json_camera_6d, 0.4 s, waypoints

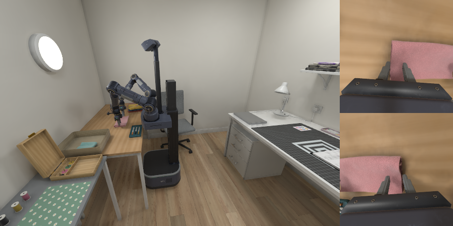R -601 28 1708, 5 97 22, -12 -21 97, 36. L -570 117 1496, 1 84 54, -13 -53 83, 34. Base. Camera 1490, -3 -92 -39
{"right": {"position": [-0.601, 0.028, 1.708], "rotation": [-0.991, 0.079, -0.104, -0.119, -0.215, 0.969], "gripper": 0.036}, "left": {"position": [-0.570, 0.117, 1.496], "rotation": [-0.991, 0.079, -0.107, -0.133, -0.535, 0.835], "gripper": 0.034}, "base": [0.000, 0.000, 0.000]}

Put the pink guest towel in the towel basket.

{"right": {"position": [-0.601, 0.050, 1.718], "rotation": [-0.992, 0.077, -0.105, -0.119, -0.216, 0.969], "gripper": 0.036}, "left": {"position": [-0.568, 0.139, 1.506], "rotation": [-0.991, 0.078, -0.108, -0.133, -0.535, 0.834], "gripper": 0.034}, "base": [0.000, 0.000, 0.000]}
